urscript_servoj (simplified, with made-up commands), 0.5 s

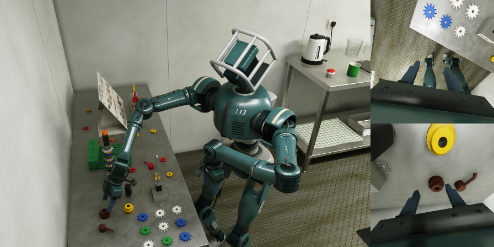R joints 88 24 -121 59 -98 48 62, 659 -241 57, 39 -12 -91, 27 96 -1, 64. L joints 95 37 -97 125 -89 84 -107, 343 102 190, 0 0 -100, -25 -97 0, 60. Torso joints 430. Base. Camera 1082 717 1157, -57 -60 -56, -72 69 0
right: servoj([1.5363, 0.4192, -2.1201, 1.0335, -1.7164, 0.8317, 1.0809])
right: rq_move(106)
left: servoj([1.6663, 0.6480, -1.6954, 2.1786, -1.5501, 1.4686, -1.8659])
left: rq_move(116)
set_torso([0.430])
set_base([0.000, 0.000, 0.0000])

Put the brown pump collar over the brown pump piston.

right: servoj([1.3942, 0.2920, -2.0685, 0.7332, -1.6450, 0.7851, 0.9171])
